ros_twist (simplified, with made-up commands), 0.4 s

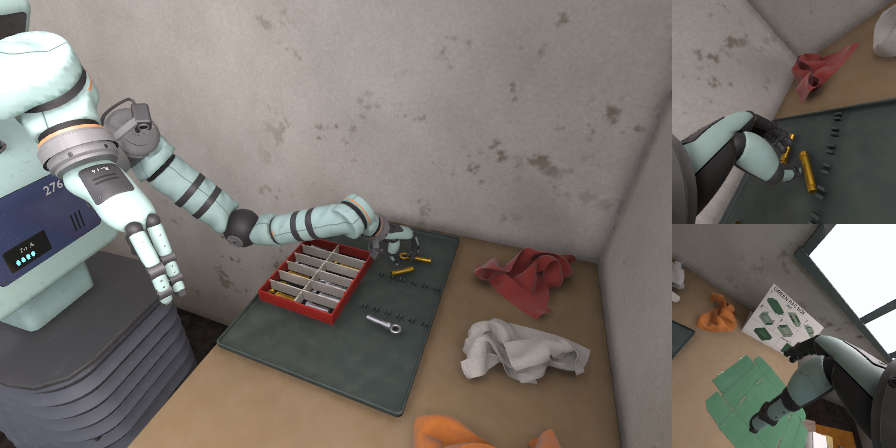R 437 -99 1183, 0 0 -100, 89 -45 0, 81, tips 13 -10 103, 18 89 104, 3 90 105. L 619 397 854, 13 14 -98, -67 -72 -20, 23, tips 12 -21 104, 20 -57 105, 6 -57 105. Camera 734 -326 1439, -30 77 -56, 94 34 -4

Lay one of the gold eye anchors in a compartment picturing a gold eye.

right_twist: {linear: {x: -0.001, y: 0.000, z: 0.000}, angular: {x: 0.00, y: 0.00, z: 0.00}}
right_gripper: {position: 0.081}
right_thumb: {thumb_x: 0.000, thumb_y: 0.000, thumb_z: 0.000}
right_index: {index_x: 0.000, index_y: 0.000, index_z: 0.000}
right_middle: {middle_x: 0.000, middle_y: 0.000, middle_z: 0.000}
left_twist: {linear: {x: 0.006, y: 0.002, z: -0.007}, angular: {x: -0.01, y: -0.02, z: 0.07}}
left_gripper: {position: 0.023}
left_thumb: {thumb_x: 0.000, thumb_y: 0.000, thumb_z: 0.000}
left_index: {index_x: 0.000, index_y: 0.000, index_z: 0.000}
left_middle: {middle_x: 0.000, middle_y: 0.000, middle_z: 0.000}
